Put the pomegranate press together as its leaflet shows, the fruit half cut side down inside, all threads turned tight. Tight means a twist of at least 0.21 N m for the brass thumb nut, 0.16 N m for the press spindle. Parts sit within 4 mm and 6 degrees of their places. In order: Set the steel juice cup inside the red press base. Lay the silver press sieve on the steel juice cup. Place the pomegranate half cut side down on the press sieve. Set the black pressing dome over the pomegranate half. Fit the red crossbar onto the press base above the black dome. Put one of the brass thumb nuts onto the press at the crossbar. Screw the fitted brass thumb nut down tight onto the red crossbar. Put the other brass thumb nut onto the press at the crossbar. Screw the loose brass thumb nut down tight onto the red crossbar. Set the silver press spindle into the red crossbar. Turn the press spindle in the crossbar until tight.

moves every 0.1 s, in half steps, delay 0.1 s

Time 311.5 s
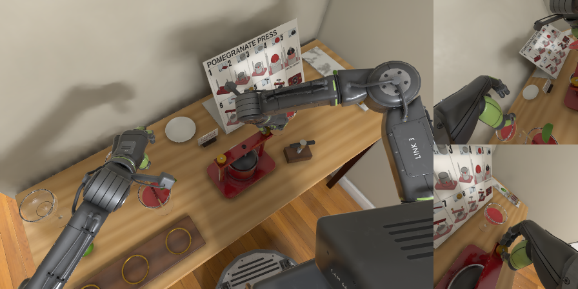C560 R531676370501600501583499556012t509534622i523558623m506563624r490541557l478541552e580604345 L447650332500595531500531405044t515482624i524423625m507424625r490459566l479460559e414625226

R504506497498502500500t508516495i499496499m500492497r500501499
R504506497498510500500t508518493i499495498m499491496r500501499
R503506495498518500500t508522491i498493497m499489495
R503506495500522500500t509523491r500501499
R503506495500520500500t510525490i498492497m499488495
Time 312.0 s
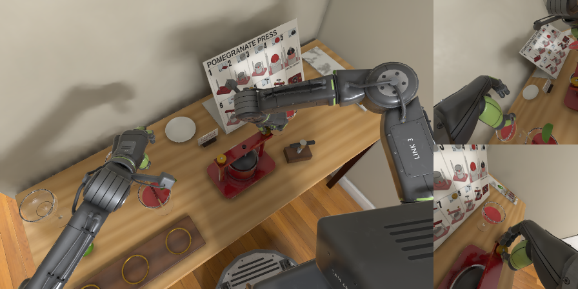C560 R531676370500600500587500549011t508534622i523558623m506563624r490542556l478542551e579605345 L447650332500595531500531405044t515482624i524423625m507424625r490459566l479460559e414625226

R503506493498514500500t511526489i498491497m499487495
hold
R503506493t511525490i499493497m500488495
Rt511523491m500489496
R503506495498502502500t511520492i499495498m500490496
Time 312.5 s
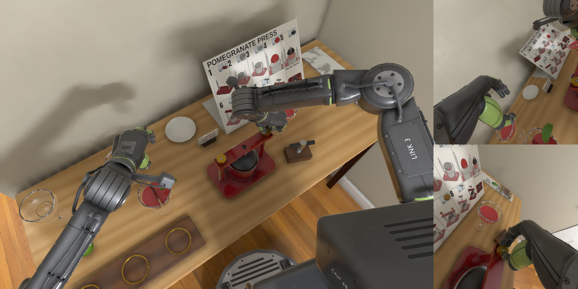C560 R531676370501600500590499543011t506534622i523557623m506563624r490543556l478542551e577605345 L447650332500595531500531405044t515482624i524423625m507424625r490459566l479460559e414625226

R503506495498510502500t510519493
R501506496498518500500t510518494i499496499m500491497
R501506496498522500500e484508498
R501506494498520502500
R501506494500514502500
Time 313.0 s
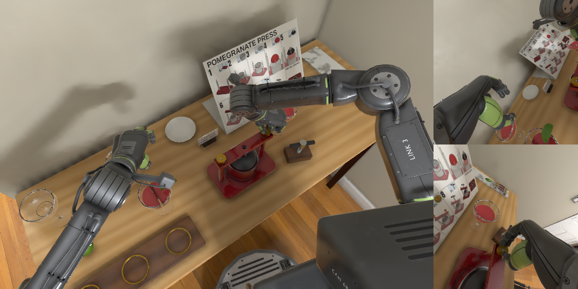C560 R531676370500600500595500532011t506534622i524557623m507564624r490543556l478542551e576606345 L447650332500595531500531405044t515482624i524423625m507424625r490459566l479460559e414626226

Rt510516495i499497499m499491497
R501508496498502500500t510515495
hold
Rt510516495
R501508496498502502500t511517494i498496498
R501508496498510502500t511518494m498490496
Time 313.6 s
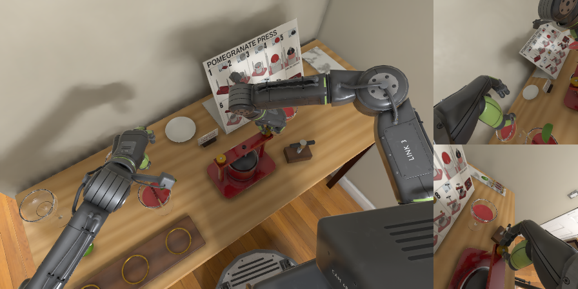C560 R531676370501600500596499528011t506535622i524557623m507564624r490543556l478542551e575606345 L447650331500595531500531405044t515482624i524423625m507424625r490459566l479460559e414626226

R501508496498518502500
R501508496498520500500t511520493i499494498m499489496
R503508493498520500500t511522491i499493497m499487495
R501506494500514500500t512524490i499493497
R501506494t512523491
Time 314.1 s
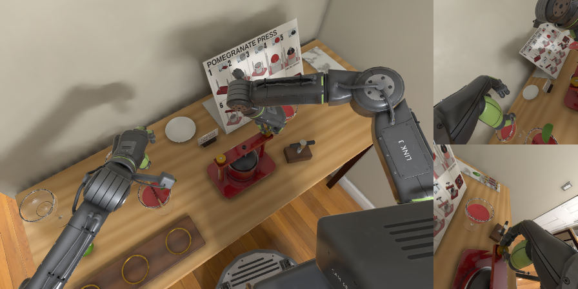C560 R532676370500600500599500515010t505535622i523557623m507564624r490543556l478542551e574608345 L447650332500595531500531405044t515482624i524423625m507424625r490459566l479460559e414626226

hold
R501506494498502502500
R502498500500500500500t512521492i498494498m499488496
R502498500
hold
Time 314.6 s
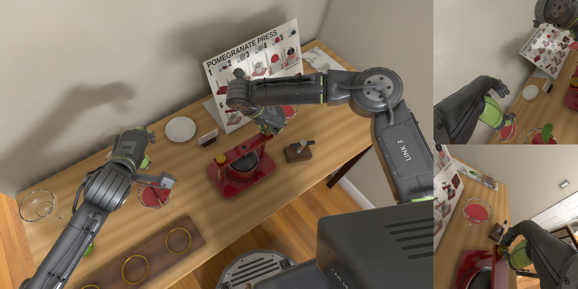C560 R532676370501600500599499514010t505535622i523557623m506564624r490543556l478542551e574608345 L447650332500595531500531405044t515482624i524423625m507424625r490459566l479460559e414626226

hold
Rt512520493
Rt511515496i499498499m500491497r500500502l500499501
Rt510500500i500507501m500500499r500498506l501499504
Rt509487502i501515502m500508501r500496507l500499505
Rt509484502i501516502m500510501r500498507l501498507
Rt506483502i501511501
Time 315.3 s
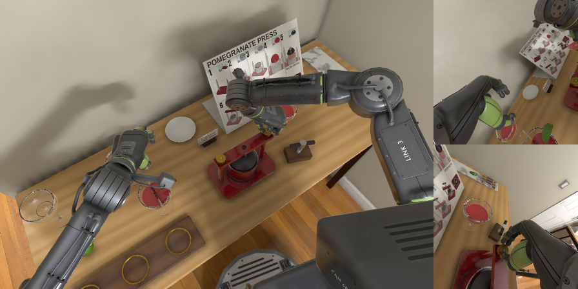C560 R532676370501600500599499513023t513530623i523567625m506568624r490540562l478540555e574608345 L447650331500595531500531405044t515482624i524423625m507424625r490459566l479460559e414626226

Rt502492501r500501503
Rt500499500i500501500m500501500
hold
Rt499502500
hold
hold
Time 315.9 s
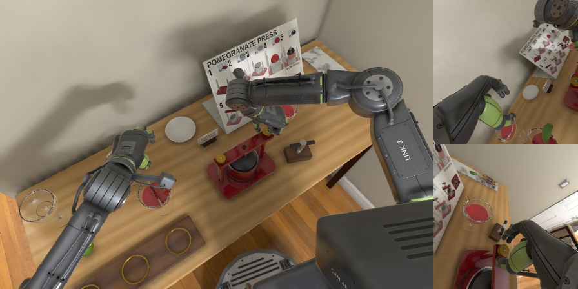C560 R532676370501600500599499513039t515520624i524574625m506574625r490540566l479539559e574608345 L447650332500595531500531405044t515482624i524423625m507424625r490459566l479460559e414626226

R505500493498474502500
R506502487498444502500
R507500489500420502500
R503498495502410502500e546474499
R502498500502416500500
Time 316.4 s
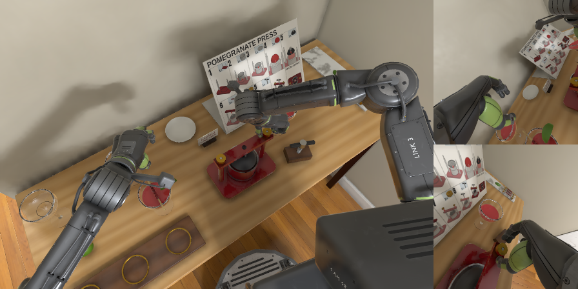C560 R532677368500600499583501555039t515520624i524574625m506574625r490540566l479539559e580605345 L447650332500595531500531405044t515482624i524423625m507424625r490459566l479460559e414626226

R502500500502432500500
R502502500500462500500
R502500500500488500500
R502498498
hold
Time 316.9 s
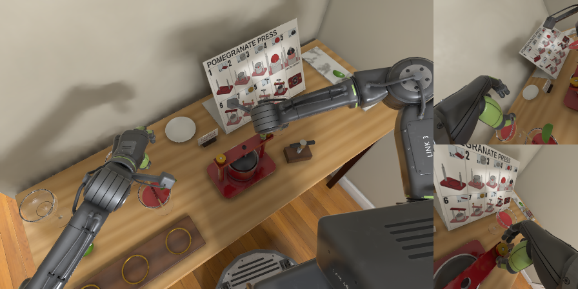C560 R532678369500600500554500584039t515520624i524574625m506574625r490540566l479539559e588602345 L447650332500595531500531405044t515482624i524423625m507424625r490459566l479460559e414626226

hold
hold
Rt500511500i500488500m500488500
hold
Rt500508500i500492500m500492500
Rt501509497i499498498m500498498r500500499l500500499
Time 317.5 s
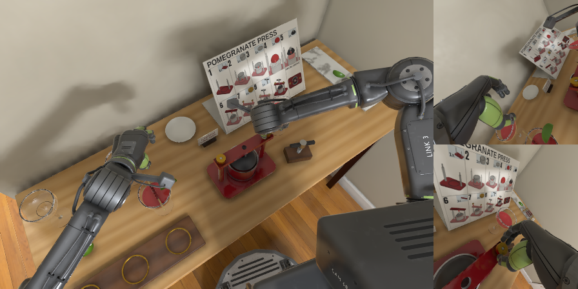C560 R532677368500600500555500584024t515526625i524566626m506566625r490540566l479539559e588602345 L447650332500595531500531405044t515482624i524423625m507424625r490459566l479460559e414626226

Rt503526491i498490496m499491495r500500497l500500498
Rt505540481i497482492m499484491l501500497
Rt505540480i497480492m499483491r500500497
Rt505541480i497478492m499481491r500500497l501501497
Rt505539481m499480491
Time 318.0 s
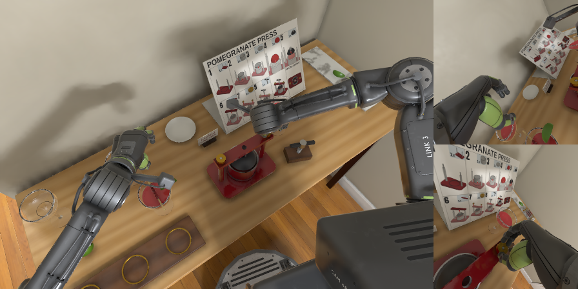C560 R532677368500600500555500584014t515534622i523563624m505564624r490540562l479539556e588602345 L447650331500595531500531405044t515482624i524423625m507424625r490459566l479460559e414626226

Rt505536481r500500497l500500498
Rr500500497l500500498
Rt505534483i499484494m502485493l500500498
Rt504531485i499486495m502487494r499501498l500501498
Rt503527488i499488496m502489495
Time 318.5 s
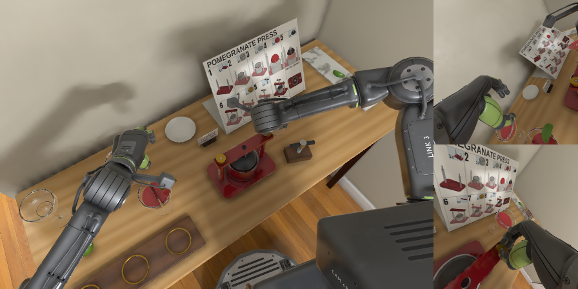C560 R532676368500600500555500584012t516534623i523561624m504562624r491540558l479540553e589602345 L447650332500595531500531405044t515482624i524423625m507424625r490459566l479460559e414626226

R502506498500504500500t502523491i498490497m501490496r500501499l500501499
R502506498498516500500t501519492i498492497m501492496r500501499l500501499
R502506500498526500500t501516494i498494498m500493497
R502506500498528500500t501513495i498495498m500494497r500501499l500501499e476506499
R502506498498528500500r500501499
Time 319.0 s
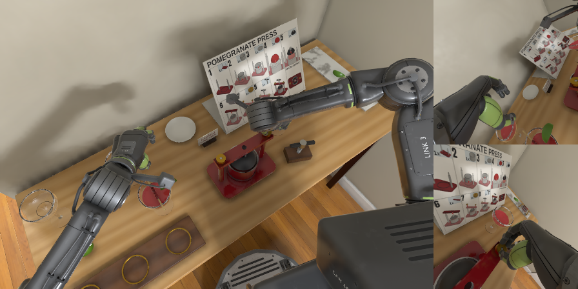C560 R532676368500600500566500576012t514534623i524560624m506563624r490542557l478541551e586603345 L447650332500595531500531405044t515482624i524423625m507424625r490459566l479460559e414626226

R504506497500526500500t504517494i499494498m500492497
R503506495500518500500t506523490i498491497m500489495
Rt507527488i498489496m500487494
Rr499501500
hold
Rt507526488
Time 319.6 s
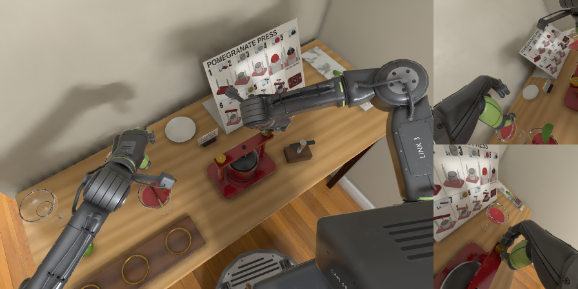C560 R532676368500600501576500565012t511535623i524560624m506563624r490543556l478542551e583603345 L447650332500595531500531405044t515482624i524423625m507424625r490459566l479460559e414626226

R504506497498506500500t506523490i498491497m499488495
R503506495498514500500t506522491m499489495
R505506495498520500500t506520492i498493498m499490496
R505506493498522500500t507519493
R505506493498518500500t507518493i498494498m500491496
Rt508517494i499495498m500491497
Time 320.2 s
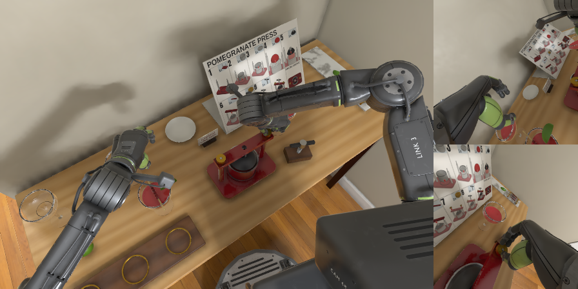C560 R532676369500600501583500555011t509535622i524559624m506563624r489543556l478542551e581604345 L446650332500595531500531405044t515482624i524423625m507424625r490459566l479460559e414626226

Rt508516494m500492497
hold
R503506495498502500500
R503506495498506500500t508519493i498494498m499490496
R503506495498514500500t509522492i498493498m499489496
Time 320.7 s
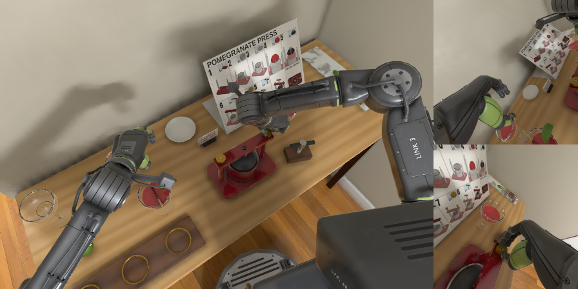C560 R532676368500600500585500552011t509534622i524559623m507563624r489543556l478542551e580605345 L447650332500595531500531405044t515482624i524423625m507424625r490459566l479460559e414626226

R503506495498520500500t509522491i498493497
R503506495498522500500
R503506493498518500500t510521492i498494498
Rt510520492m499490496
R503506495
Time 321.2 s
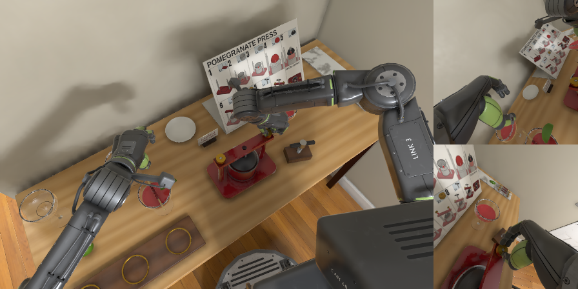C560 R532676368501600500592499539011t506535622i524558623m506563624r489543556l478542551e578606345 L447650332500595531500531405044t515482624i524423625m507424625r490459566l479460559e414626226

Rt511519493
Ri499495498
R503506495498508502500
R503506495498516502500e490504499
R503506495498520500500
R501506496498522500500
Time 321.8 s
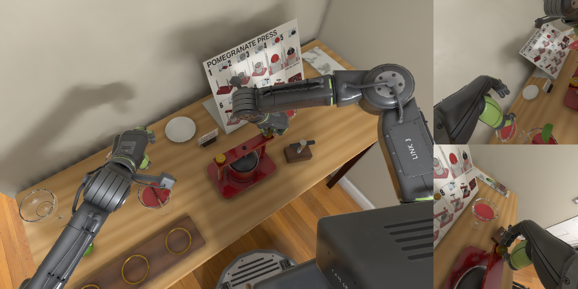C560 R532676368500600500594500534011t506535622i524558623m506563624r489543556l478542551e578606345 L447650332500595531500531405044t515482624i524423625m507424625r490459566l479460559e414626226

R501506496498518500500
hold
R501506496500504502500
hold
R501506496
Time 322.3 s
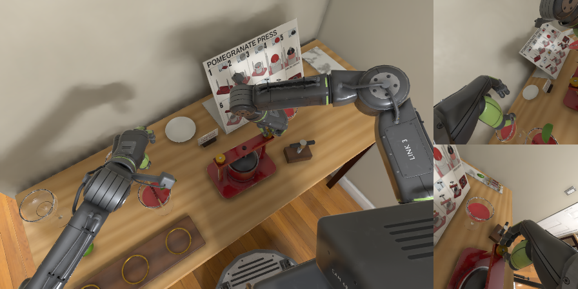C560 R533676368501600500597499523010t504535621i524558623m506563624r489543556l478542551e576607345 L447650332500595531500531405044t515482624i524423625m507424625r490459566l479460559e414626226

hold
R501506496498506500500
R501506496498512500500
R501506496498516502500
R501506496498518502500
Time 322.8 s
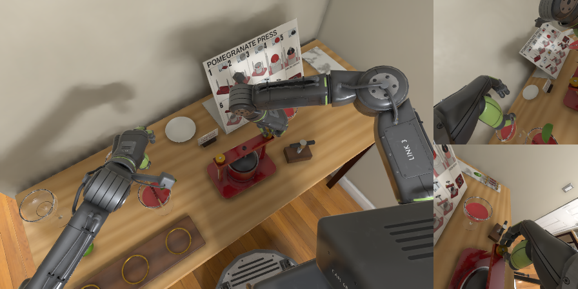C560 R533676367501600500598499519010t504536621i524558623m506563624r489543556l478542551e576607345 L447650332500595531500531405044t515482624i524423625m507424625r490459566l479460559e414626226

R502506498498514502500
R501506496498508500500
hold
hold
R502506498500508502500
